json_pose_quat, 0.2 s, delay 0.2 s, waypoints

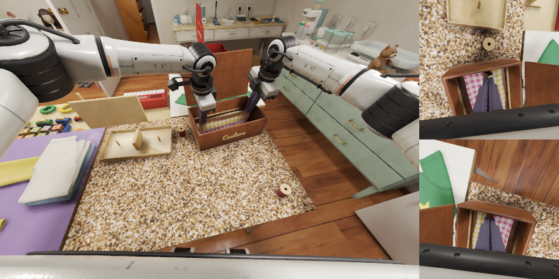R 661 -164 85, 19 13 -97, -91 -35 -22, 2. L 583 38 86, 23 3 -97, 91 35 22, 2. Base. Head 1 50. Camera 147 1 479, 64 1 -77, 2 -100 0
{"right": {"position": [0.661, -0.164, 0.085], "rotation": [0.109, -0.820, 0.561, -0.040], "gripper": 0.002}, "left": {"position": [0.583, 0.038, 0.086], "rotation": [0.085, 0.564, 0.818, 0.078], "gripper": 0.002}, "base": [0.000, 0.000, 0.000], "head": [0.019, 0.873]}

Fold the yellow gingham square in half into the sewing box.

{"right": {"position": [0.625, -0.178, 0.041], "rotation": [0.030, -0.823, 0.567, 0.012], "gripper": 0.000}, "left": {"position": [0.548, 0.024, 0.043], "rotation": [0.032, 0.565, 0.824, -0.001], "gripper": 0.001}, "head": [0.016, 0.873]}
